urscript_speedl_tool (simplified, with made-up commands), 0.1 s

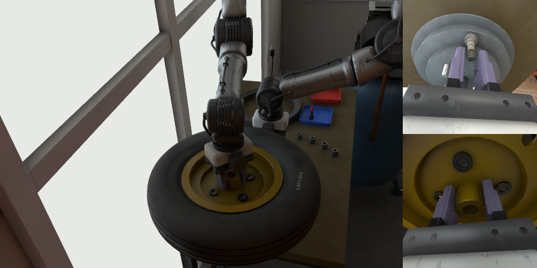R 8 620 671, 0 100 0, 90 0 43, 38. L 136 727 924, 0 100 0, 94 0 -34, 18. Camera 837, -6 59 81, 100 10 0

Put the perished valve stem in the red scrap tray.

right: speedl(in_tool([0.000, 0.000, 0.000, 0.00, 0.00, 0.00]), a=5)
right: rq_move(254)
left: speedl(in_tool([0.000, 0.000, 0.000, 0.00, 0.01, -0.04]), a=5)
left: rq_move(255)
